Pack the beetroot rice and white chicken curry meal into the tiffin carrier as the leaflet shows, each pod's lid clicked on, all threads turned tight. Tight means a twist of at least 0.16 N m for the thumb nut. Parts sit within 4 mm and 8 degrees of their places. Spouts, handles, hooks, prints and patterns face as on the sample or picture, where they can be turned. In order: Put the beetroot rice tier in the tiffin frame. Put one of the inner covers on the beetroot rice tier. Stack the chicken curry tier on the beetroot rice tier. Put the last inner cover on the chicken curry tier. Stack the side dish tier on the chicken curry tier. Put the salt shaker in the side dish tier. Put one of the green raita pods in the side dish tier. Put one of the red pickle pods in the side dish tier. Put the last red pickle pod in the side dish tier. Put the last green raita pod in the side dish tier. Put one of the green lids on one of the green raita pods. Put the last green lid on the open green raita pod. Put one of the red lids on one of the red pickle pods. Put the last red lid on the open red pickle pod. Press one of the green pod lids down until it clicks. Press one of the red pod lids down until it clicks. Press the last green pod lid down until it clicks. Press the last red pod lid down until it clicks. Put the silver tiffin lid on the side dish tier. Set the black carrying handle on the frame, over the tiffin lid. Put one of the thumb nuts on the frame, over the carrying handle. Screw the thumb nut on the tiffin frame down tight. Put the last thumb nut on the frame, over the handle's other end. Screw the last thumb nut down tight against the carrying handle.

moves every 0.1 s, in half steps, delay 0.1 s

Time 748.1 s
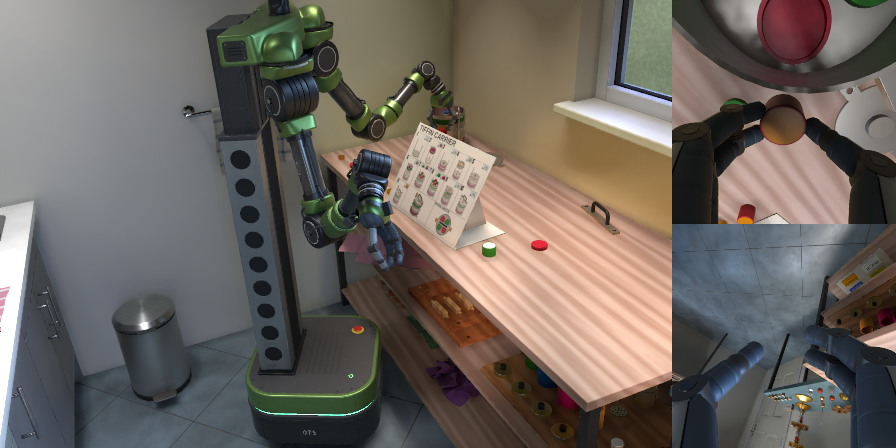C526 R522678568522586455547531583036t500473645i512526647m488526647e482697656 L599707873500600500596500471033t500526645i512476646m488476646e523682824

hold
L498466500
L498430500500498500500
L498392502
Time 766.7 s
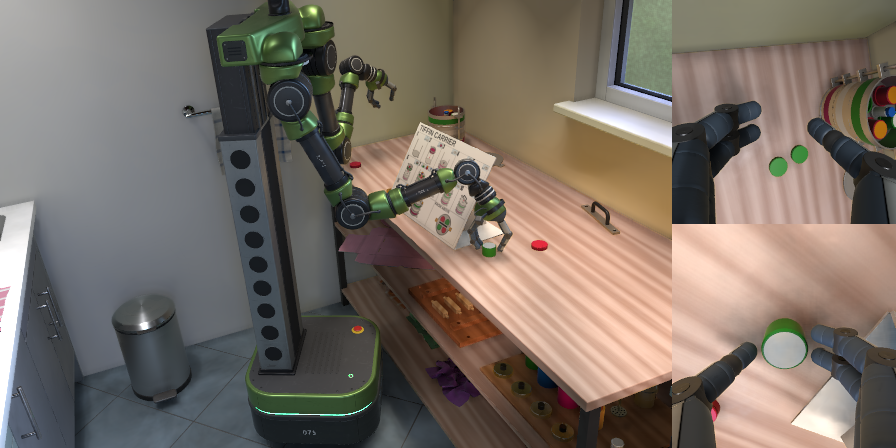C526 R602728666500600500415500553048t500467645i512532647m488532647e503694676 L543679890525587544596471504041t500530645i512472646m488472646e491697809

Rt500505500
Rt500505500i500494500m500494500
Rt500505500i500494500m500494500
Rt500501500i500498500m500498500
Rt500506498i500496498m500496498
R500498498t500513496i500491497m500491497
R500486498t500518494i500487496m500487496
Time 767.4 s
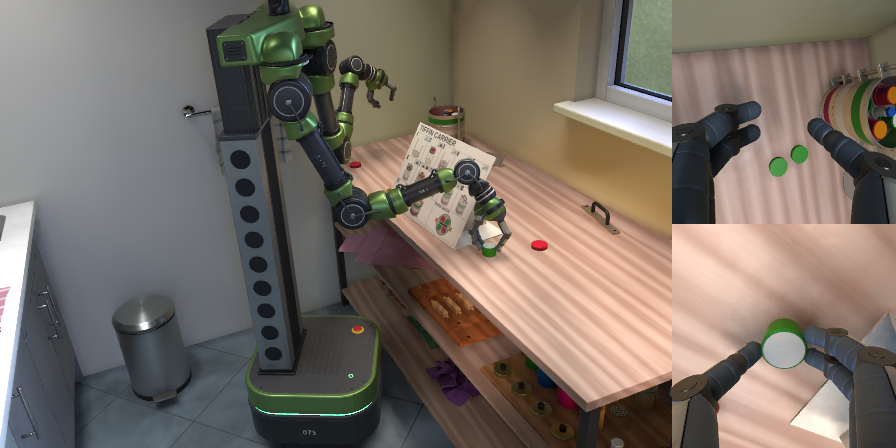C526 R602728666500600500415500552035t500473646i512525647m488525647e503694676 L543679890525587544596471504041t500530645i512472646m488472646e491697809

R498468500
R492442502500496500500t500516495i500487496m500487496
R485418507500492500500
R468398515500486500500
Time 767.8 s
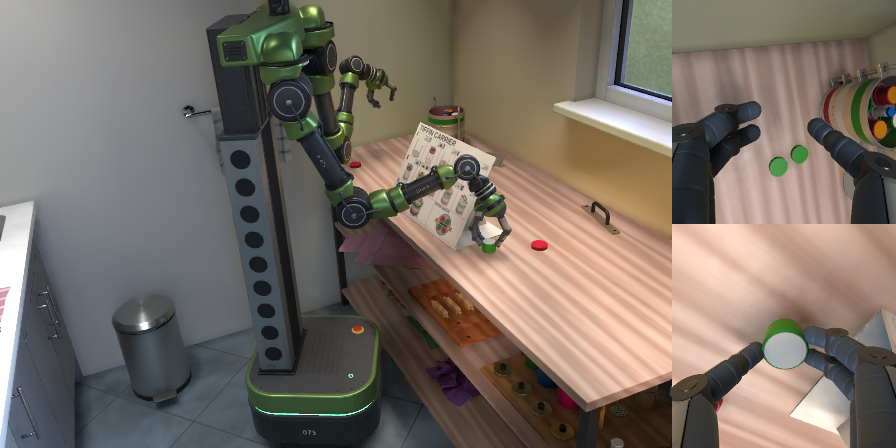C526 R601724666500600500414500551033t500475645i512524647m488525647e504693676 L543679890525587544596471504041t500530645i512472646m488472646e491697809

R451388527500482500500
R427394540500480500500
R409406552500480502500
R396424561500480502500
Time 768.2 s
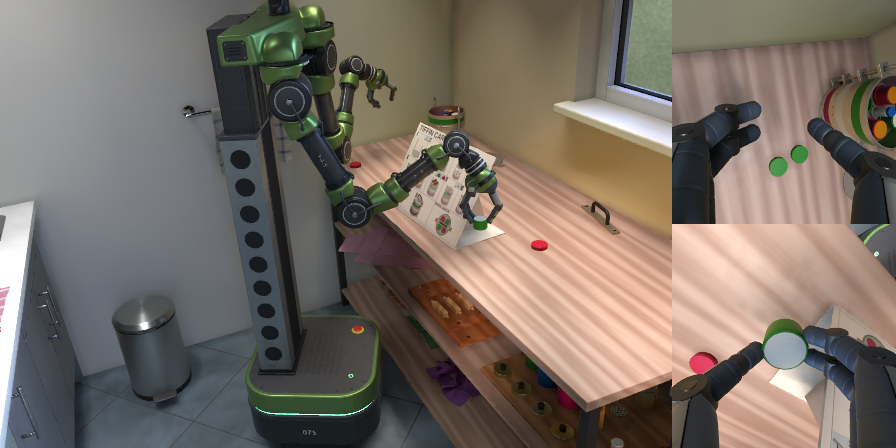C526 R596707669500600499410501544033t500475645i512524647m488524647e503693677 L543679890525587544596471504041t500530645i512472646m488472646e491697809

R392438570502480502500
R390450579502480502500
R389460585500478502500
R391470591500478502500
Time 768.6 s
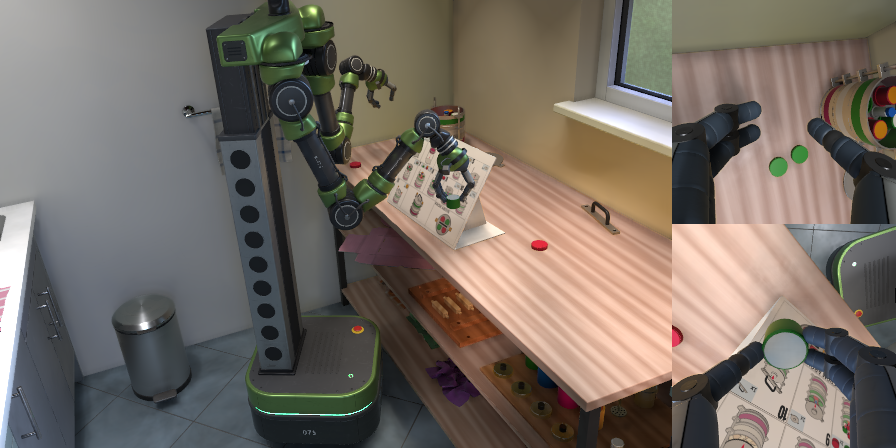C526 R576693683501600500405501531033t500475645i512524647m488524647e496696680 L543679890525587544596471504041t500530645i512472646m488472646e491697809

R394478596500478502500
R399486603500480502500
R407490610500480502500
R414498615502480502500
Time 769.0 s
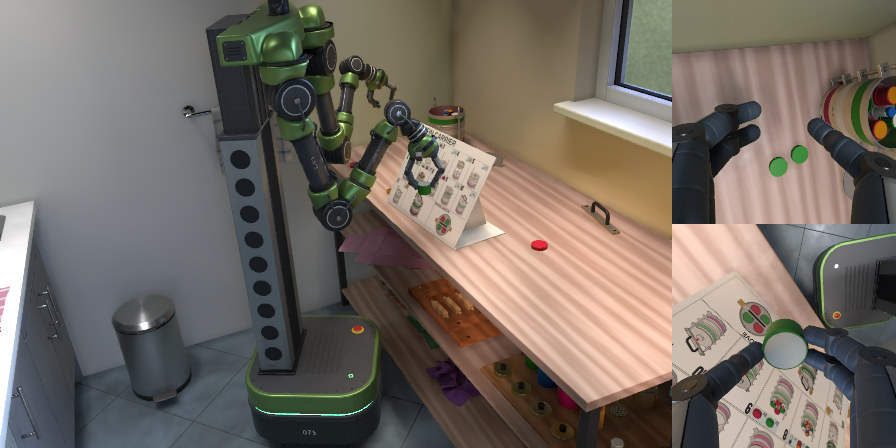C526 R557688700501600499402501518033t500475645i512524647m488524647e487698684 L543679890525587544596471504041t500530645i512472646m488472646e491697809

R422502621502480502500
R429508626502480502500
R438512630500478502500
R449516634500478502500
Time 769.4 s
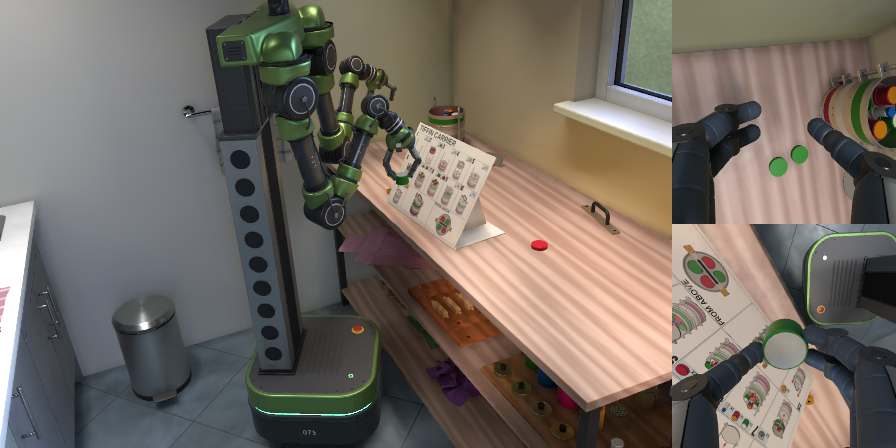C526 R543688722500600499400501505033t500475645i512524647m488524647e482699688 L543679890525587544596471504041t500530645i512472646m488472646e491697809

R458520638502478502500
R469524640502480500500
R477528640502480500500
R487530640502480500500
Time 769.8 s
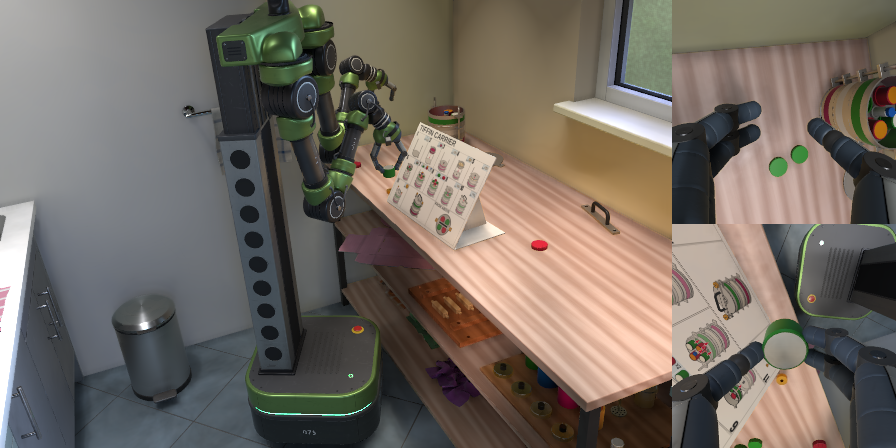C526 R535691746500600499400500492033t500475645i512524647m488524647e482697696 L543679890525587544596471504041t500530645i512472646m488472646e491697808

R496532642502478500500
R504536642502478500500
R512540641502478500500
R519542637502480500500
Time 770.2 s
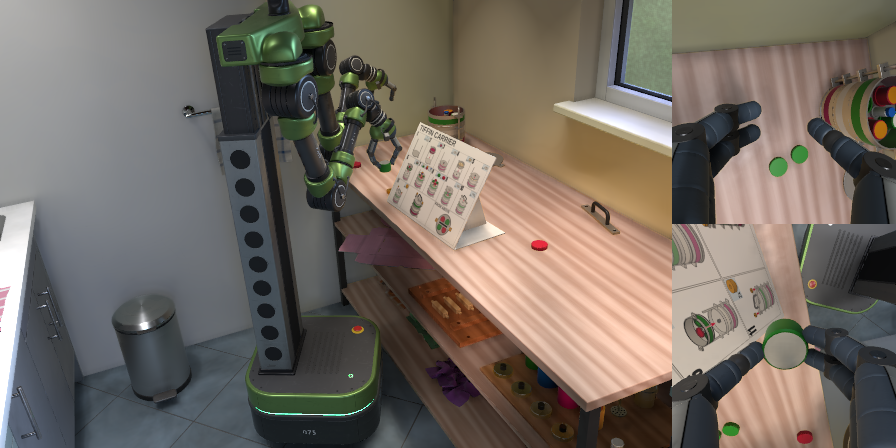C526 R534697771500600499402500479033t500475645i512524647m488524647e484694707 L543679890525587544596471504041t500530645i512472646m488472646e491697808

R523546634502480500500
R530550633502480500500
R534556630502478500500
R537564623504478499500
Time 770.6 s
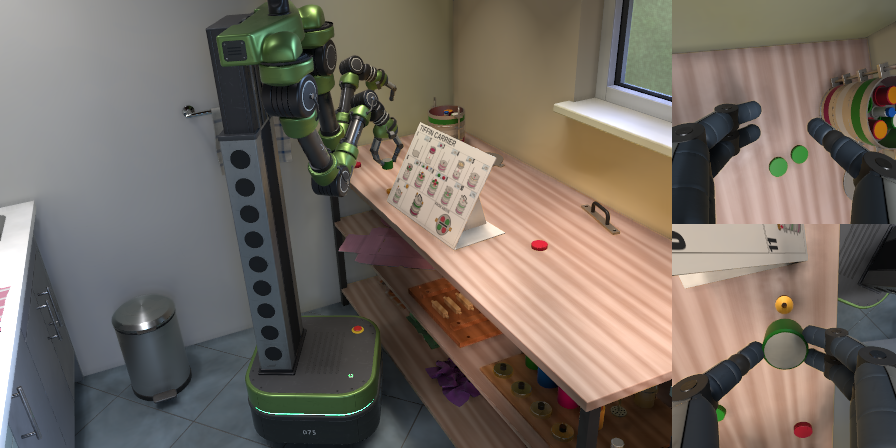C526 R538705795500600498406499467033t500475645i512524647m488524647e488687720 L543679890525587544596471504041t500530645i512472646m488472646e491697808

R536570613504480499500
R531570585504482499500
R521560559502486500500
R510540528
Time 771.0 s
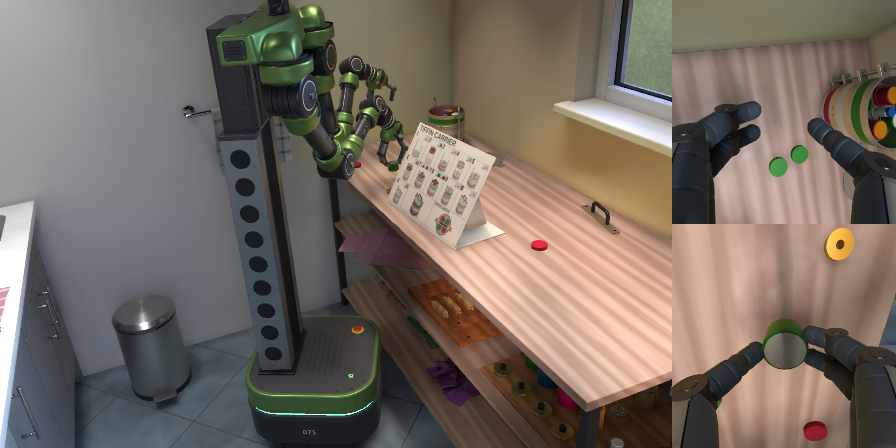C526 R545717816500600499411499455033t500475645i512524647m488524647e493678731 L543679890525587544596471504041t500530645i512472646m488472646e491697808

R504518511
hold
hold
R498500498502500500500
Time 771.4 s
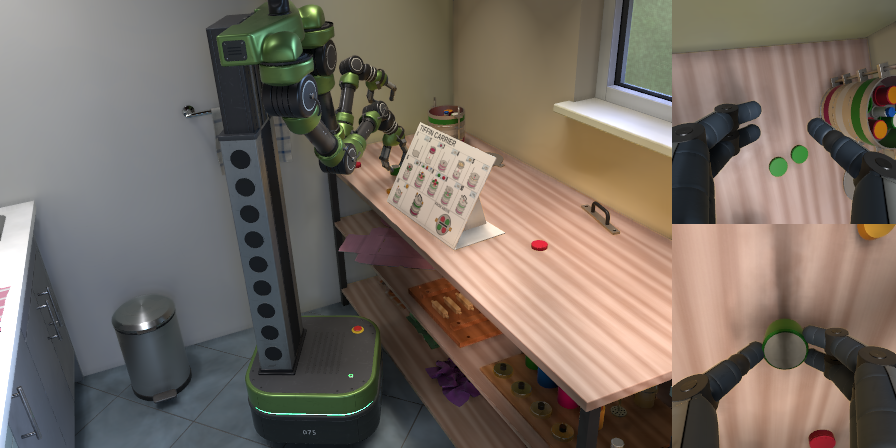C526 R546722820500600499412499452033t500475645i512524647m488524647e494676734 L543679890525587544596471504041t500530645i512472646m488472646e491697808

R498500498
R498506498
R500516498
R500526498
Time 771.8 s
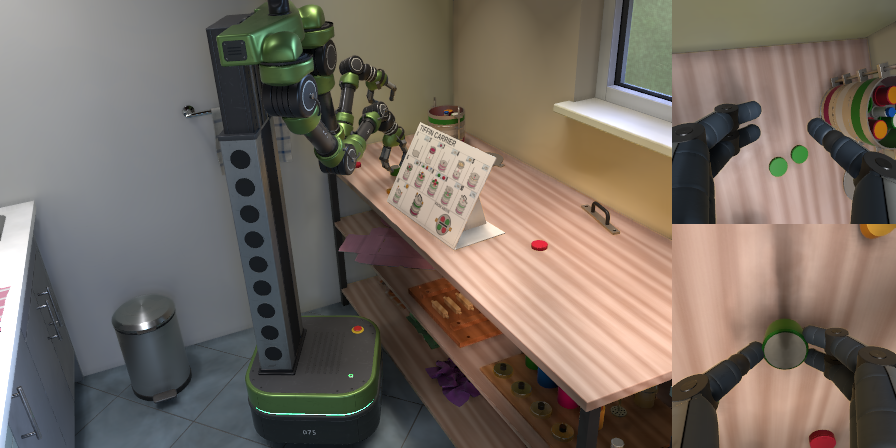C526 R546723820500600500412500452033t500475645i512524647m488524647e494676733 L543679890525587544596471504041t500530645i512472646m488472646e491697808

R500530498500500502500
R498526498
R498516498
hold
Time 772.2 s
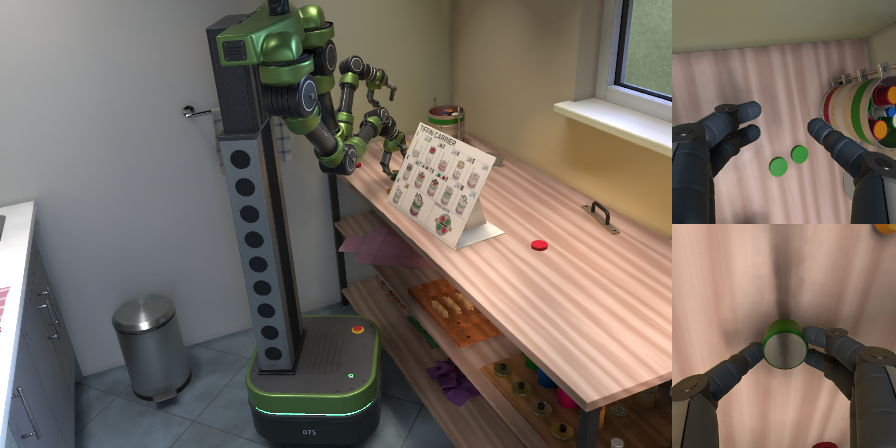C526 R546728820499600500412499452033t500475645i512524647m488524647e494677733 L543679890525587544596471504041t500530645i512472646m488472646e491697808

hold
Rt500511497i500490497m500490497
Rt500504499i500497499m500496499
R498502498500502500500t500499500i500501500m500501500
R498498498t500498500i500502500m500502500
R498486498500500500500t500497500i500503500m500503500
R498470498500500500500t500496500i500504500m500504500
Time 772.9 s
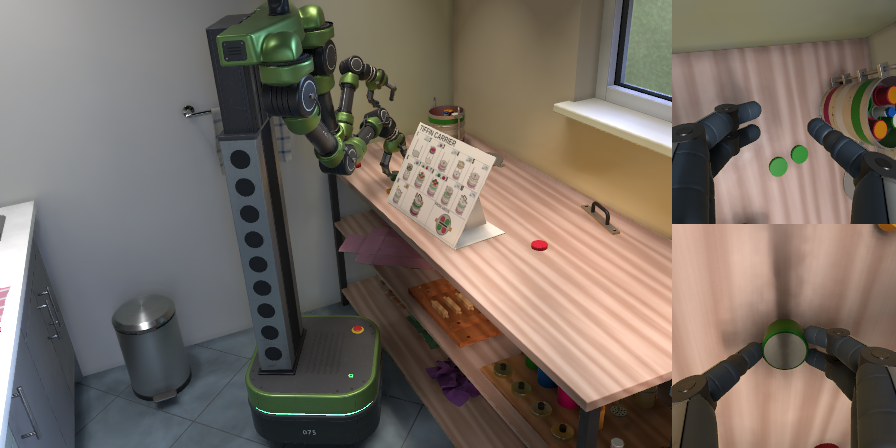C526 R546729820499600500412499453036t500473645i512526646m488526647e494677733 L543679890525587544596471504041t500530645i512472646m488472646e491697808

R498452498502512498500t500495500i500506500m500506500
R498444498502528498500
R498448498500538498500i500503500m500503500
R498458498500540498500
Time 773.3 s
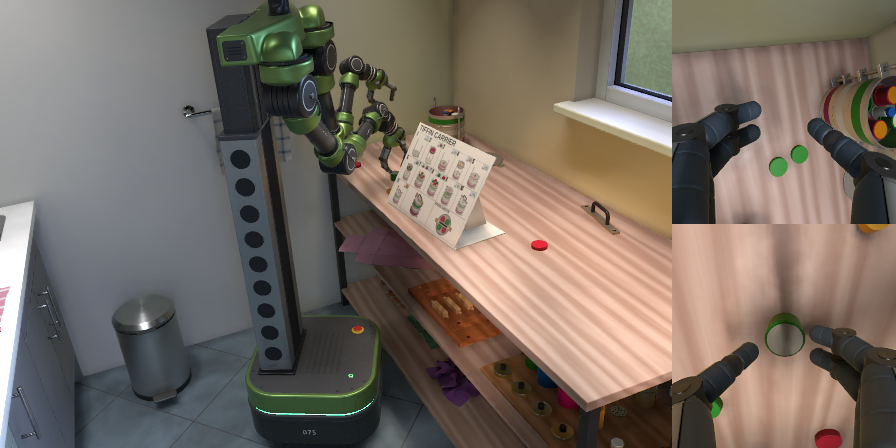C526 R546722820499600501409500459046t500468645i512531647m488531647e494676734 L543679890525587544596471504041t500530645i512472646m488472646e491697808

R498474500500528498500
hold
hold
hold
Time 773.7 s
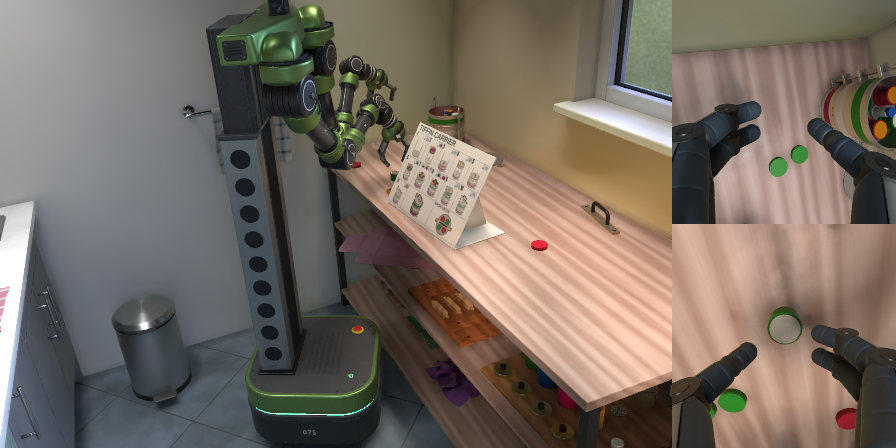C526 R546717820500600500403500476048t500467645i512532646m488532647e494673737 L543679890525587544596471504041t500530645i512472646m488472646e491697808

R500512498
R500530498
R499550496498500500500
R497556497
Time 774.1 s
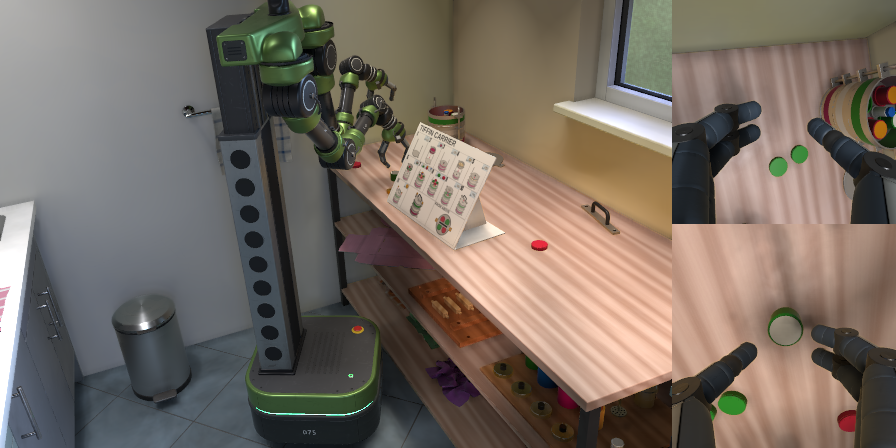C526 R546719820500600500403500477048t500467645i512532646m488532647e494673737 L543679890525587544596471504041t500530645i512472646m488472646e491697808

R498548498
R498530498
R498514498
hold
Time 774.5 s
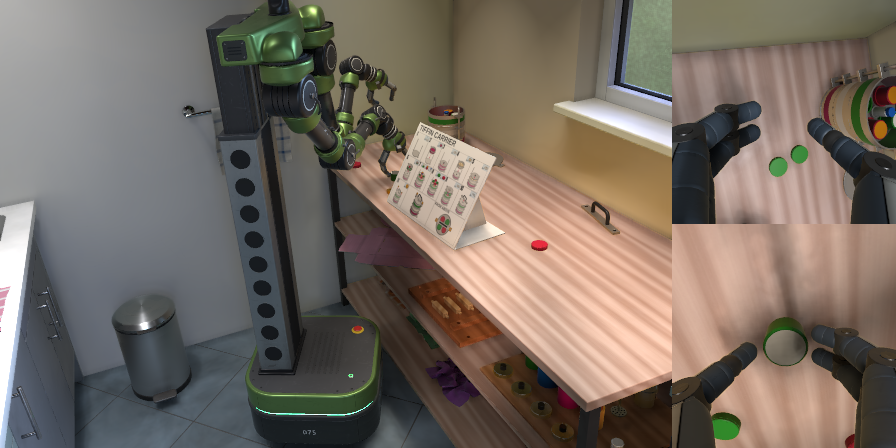C526 R546727820500600499403500477048t500467645i512532646m488532647e494674736 L543679890525587544596471504041t500530645i512472646m488472646e491697808

hold
hold
Rt500503501i500496500m500496500
R498498498500498500500t500504501i500495500m500495500
Rt500504500m500495500
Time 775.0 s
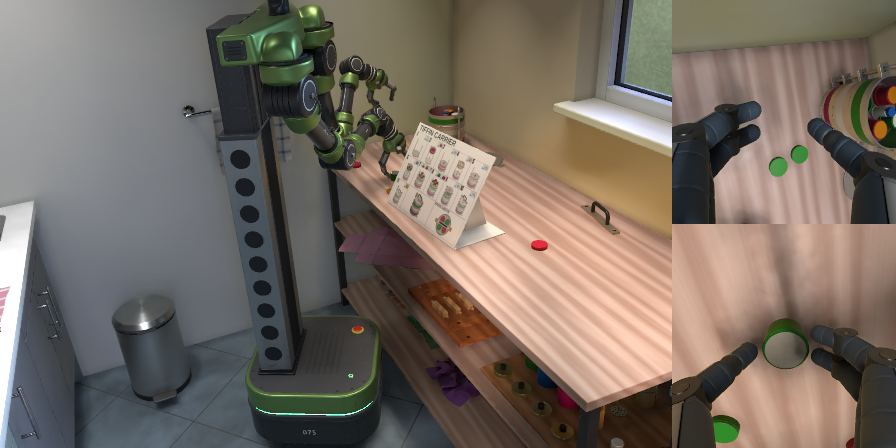C526 R546728820500600499403500477045t500468645i512531647m488531647e494674736 L543679890525587544596471504041t500530645i512472646m488472646e491697808

Rt500505500i500495500m500495500
Rt500505500i500495500m500495500
Rt500505500i500495500m500495500
Rt500501500i500499500m500499500
Rt500507498i500495499m500495499
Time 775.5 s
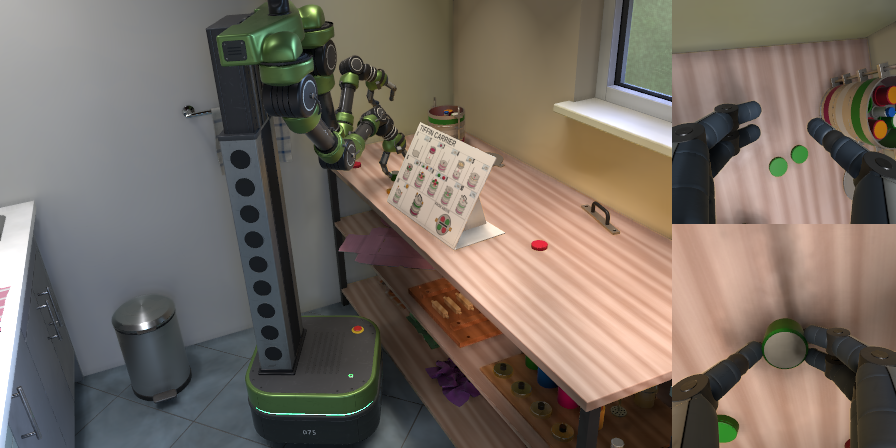C526 R546728820500600499403500476035t500473646i512526647m488525647e494674736 L543679890525587544596471504041t500530645i512472646m488472646e491697808

Rt500513495i500491497m500491497
R498496498t500517494i500487496m500487496
R498486498
R497474497500502500500i500487496m500486496
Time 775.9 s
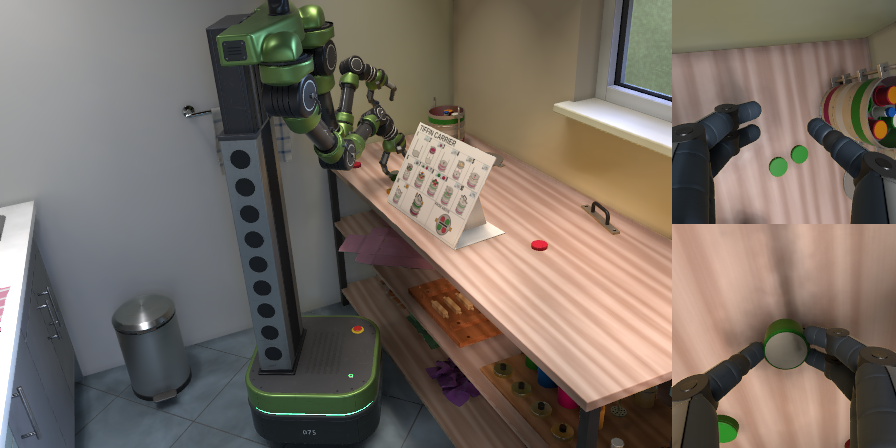C526 R546728820500600499403500476033t500475645i512525646m488525647e494674736 L543679890525587544596471504041t500530645i512472646m488472646e491697808

R499466496
R499466496
R500476498
R498488498
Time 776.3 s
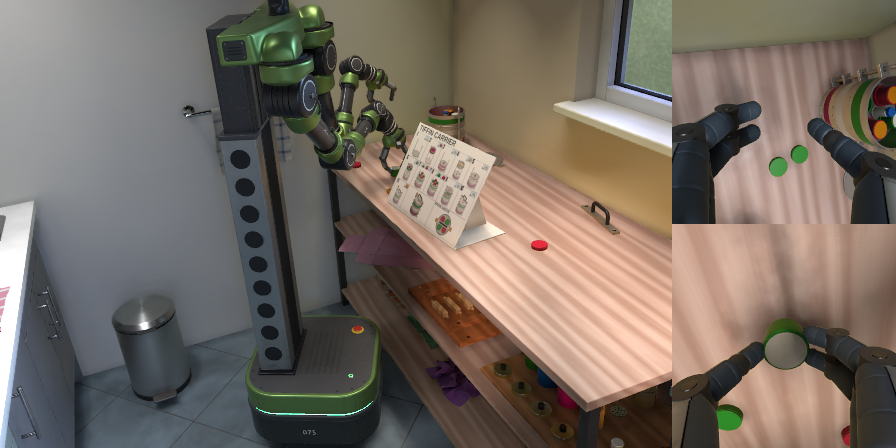C526 R546723819500600499403500477033t500475645i512525646m488525647e494674736 L543679890525587544596471504041t500530645i512472646m488472646e491697808

hold
hold
R498506498
R500516498500500502500
R500526498501500504500
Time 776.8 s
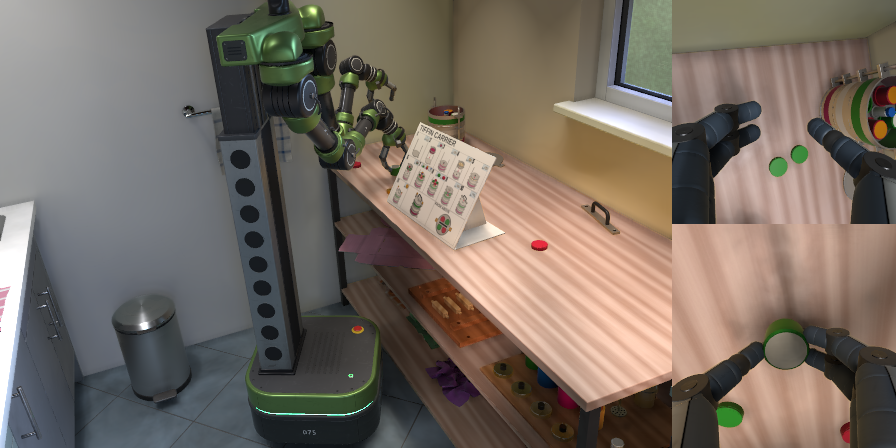C526 R546722819500600499403500477033t500475645i512525646m488525647e494674736 L543679890525587544596471504041t500530645i512472646m488472646e491697808

R500530498
R500524498502500502500
R500516498
hold
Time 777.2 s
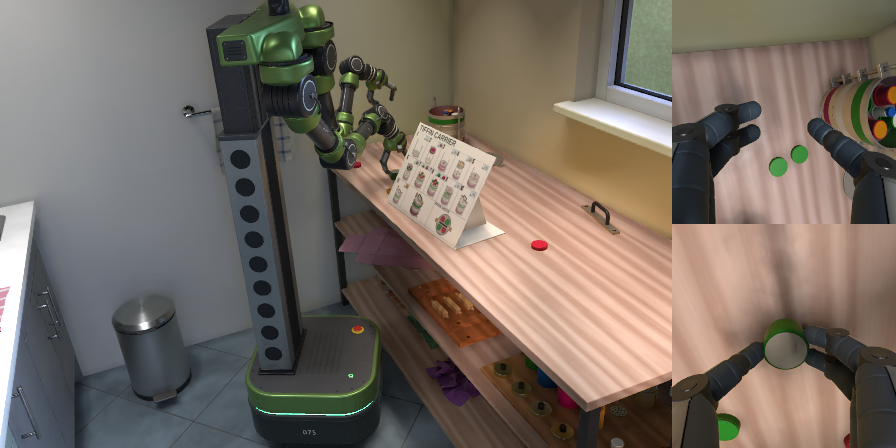C526 R547728819498600500403498477033t500475645i512525646m488525647e495674736 L543679890525587544596471504041t500530645i512472646m488472646e491697808

R498502498
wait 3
Rt500511497i500490497m500490497
R498500498500502500500t500504499i500497499m500496499
Rt500499500i500501500m500501500
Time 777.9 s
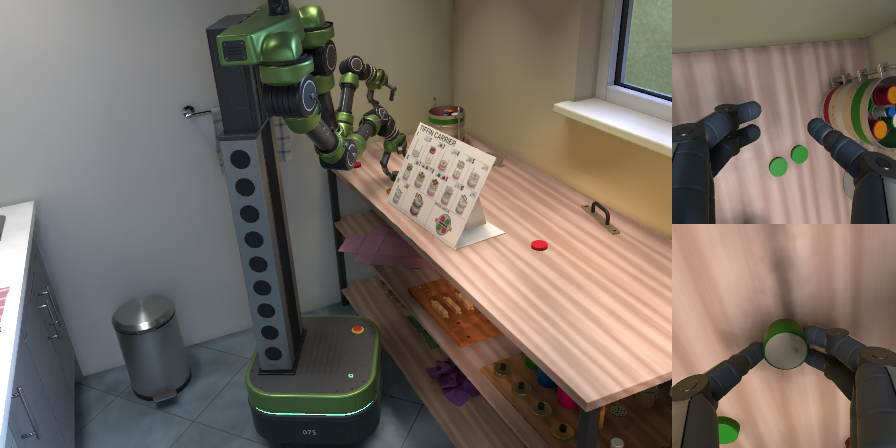C526 R547729819498600500403498477033t500475645i512525646m488525647e495674736 L543679890525587544596471504041t500530645i512472646m488472646e491697808

R498496498t500498500i500502500m500502500
R498476498t500497500i500503500m500503500
R498452498500498498500t500496500i500504500m500504500
R498434498501498496500t500495500i500505500m500505500
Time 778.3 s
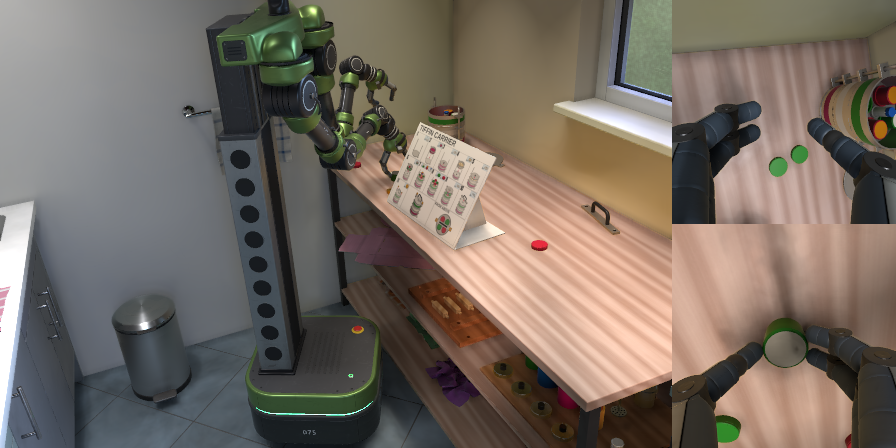C526 R547727819498600500403498477039t500472645i512528646m488528647e495674736 L543679890525587544596471504041t500530645i512472646m488472646e491697808

R496434499
R496454499499500496500
R498476498
R498492498t500499501
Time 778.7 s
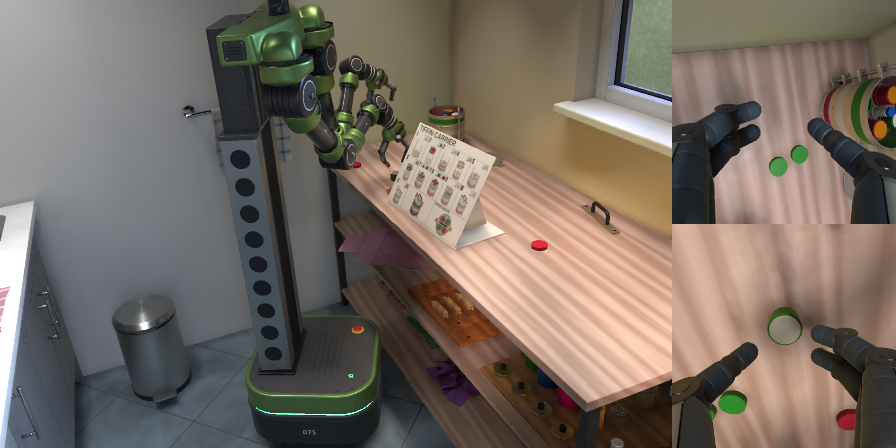C526 R546717819500600500403500477047t500468645i512532646m488532647e494674737 L543679890525587544596471504041t500530645i512472646m488472646e491697808

hold
hold
R498514498
R498530498
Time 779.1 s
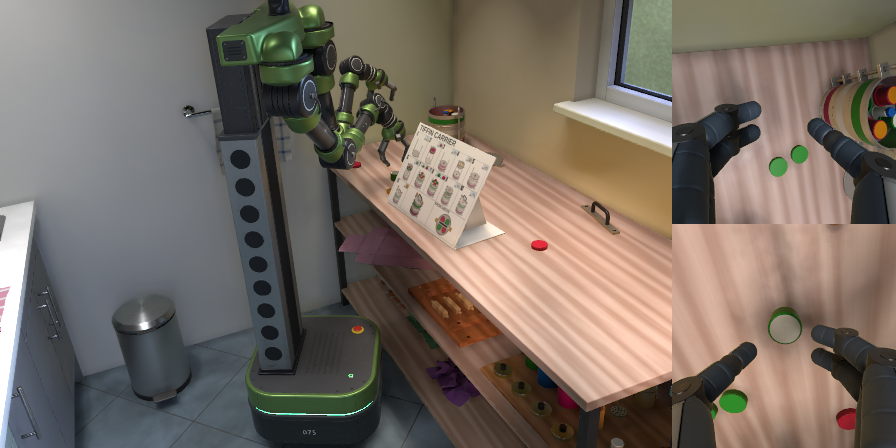C526 R546716819500600500403500477048t500467646i512532646m488532647e494673737 L543679890525587544596471504041t500530645i512472646m488472646e491697808

R498550498
R498558498500500502500
R498550498
R500532498
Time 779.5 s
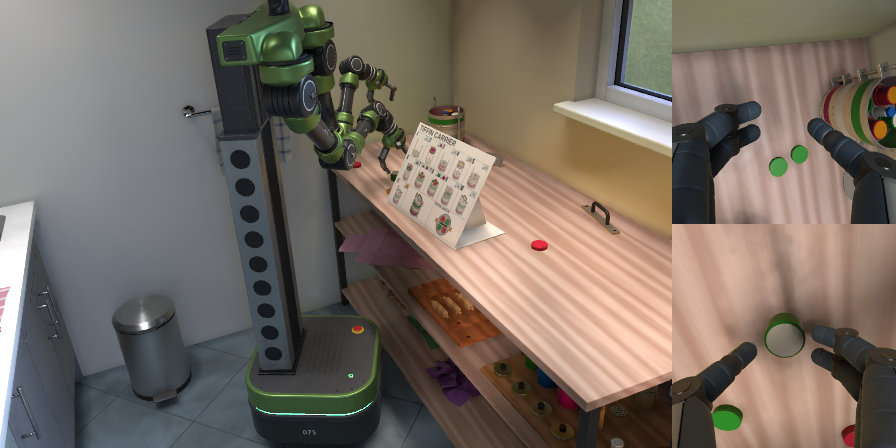C526 R546725819500600500403500477048t500467646i512532646m488532647e494674736 L543679890525587544596471504041t500530645i512472646m488472646e491697808

hold
hold
R498500498
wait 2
Rt500506500i500495500m500495500
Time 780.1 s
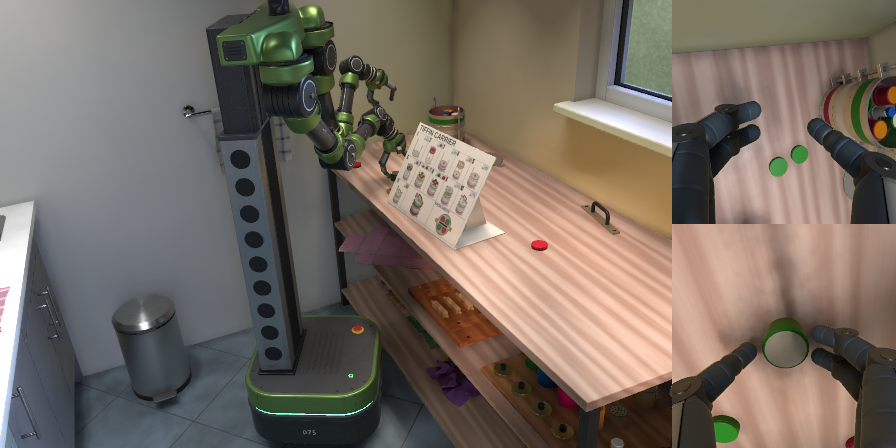C526 R546728819499600500403499477048t500467646i512532646m488532647e494674736 L543679890525587544596471504041t500530645i512472646m488472646e491697808

hold
Rt500506500m500495500
Rt500506500i500495500m500495500
Rt500506500m500495500
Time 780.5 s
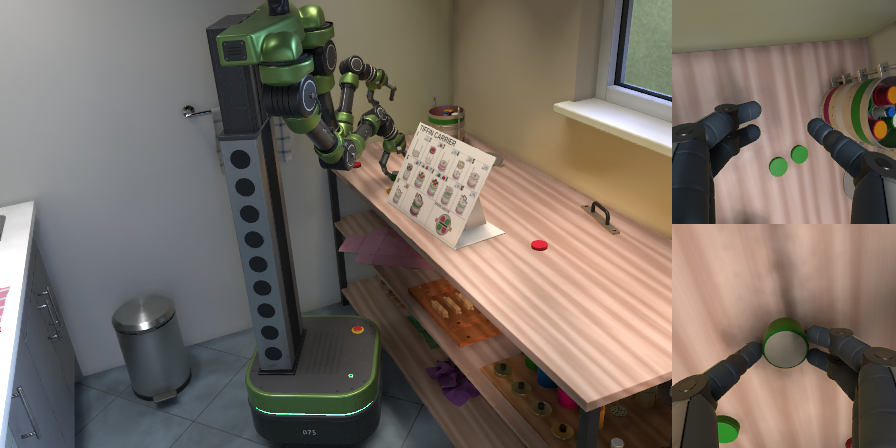C526 R546728819499600500403499477038t500472646i512528646m488528647e494674736 L543679890525587544596471504041t500530645i512472646m488472646e491697808

Rt500501500i500501500m500495500
Rt500506498i500496499m500496499
R498496498t500513495i500491497m500491497
R498486498t500516494i500489497m500490496
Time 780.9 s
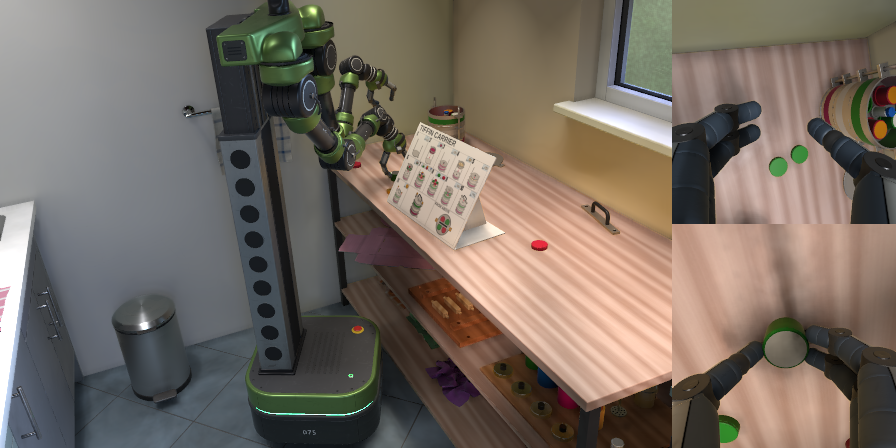C526 R546728819499600500403499477035t500474646i512527646m488525647e494674736 L543679890525587544596471504041t500530645i512472646m488472646e491697808

R498474498t500511496i500491498m500491497
R498466498
R498466498i500490498m500490498
R498476498t500511497
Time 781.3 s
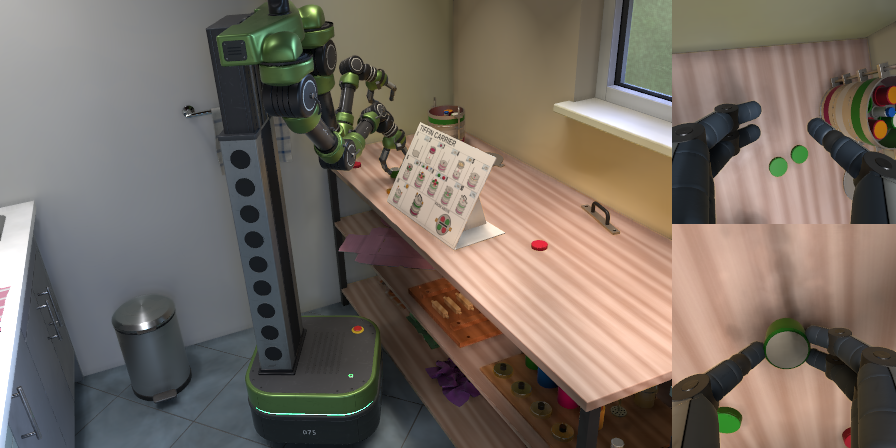C526 R546724819499600500403499477033t500476645i512527646m488526646e494674736 L543679890525587544596471504041t500530645i512472646m488472646e491697808

hold
Rt500512497m500489497
Ri500489498
Ri500489497
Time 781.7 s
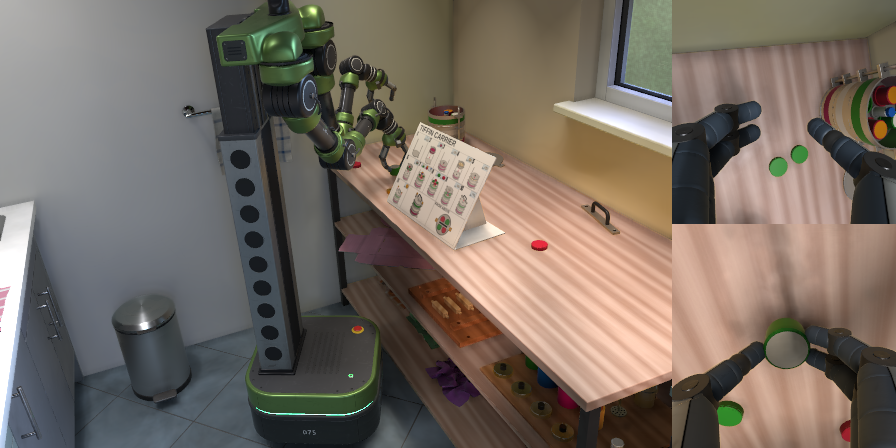C526 R546722820499600500403499477033t500476645i512527646m488526647e494674736 L543679890525587544596471504041t500530645i512472646m488472646e491697808

Rt500513496
R500506498i500489497m500488497
R500514498500500502500t500514496
R500526498498500502500i500488497
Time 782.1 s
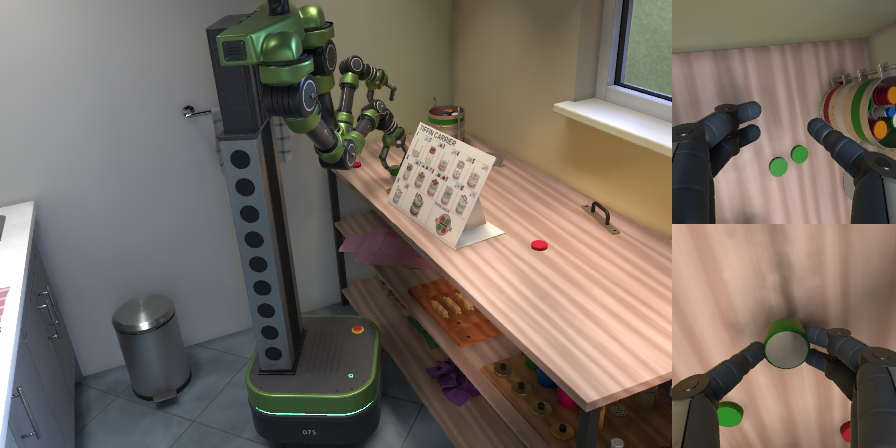C526 R546723820499600500403499477033t500476645i512526646m488525646e494674736 L543679890525587544596471504041t500530645i512472646m488472646e491697808

R500530498499500504500
R500526498t500515495
R500516498m500487496
hold
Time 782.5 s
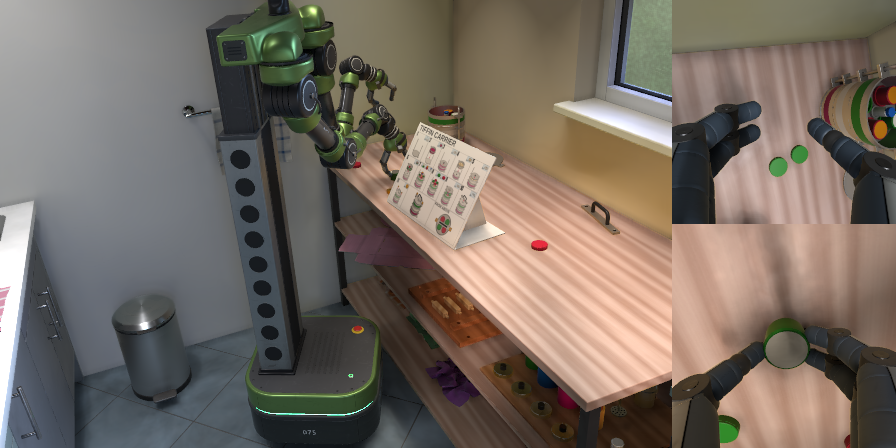C526 R547728819497600499403497477033t500476645i512526646m488525646e495673737 L543679890525587544596471504041t500530645i512472646m488472646e491697808

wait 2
R498500498t500508498i500494498m500493498
Rt500501500i500499500m500500501
Rt500498500i500501500m500501500
R498496498t500497500i500503500m500503500
R498482498t500496500i500504500m500504500
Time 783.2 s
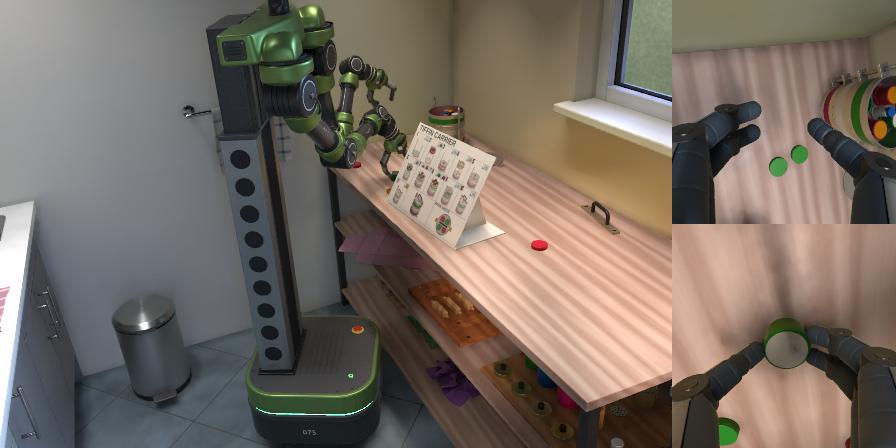C526 R547729820497600499403497477036t500474645i512527646m488527647e495673737 L543679890525587544596471504041t500530645i512472646m488472646e491697808

R498466498503502497500t500494500i500505500m500505500
R497458497515514493500i500503500
R495462495527528490500t500496500
R494468493539544490500
